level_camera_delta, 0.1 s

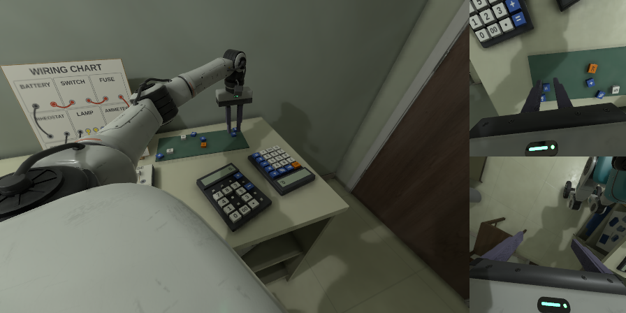R 444 111 -241, 0 100 0, -66 0 75, 128. L -4 377 630, -1 100 4, -96 0 -29, 30. Base. Head 49 40. Camera 436, 0 64 77, 100 0 0

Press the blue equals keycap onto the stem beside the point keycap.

R500500500 L499513527504504501500 B500500500
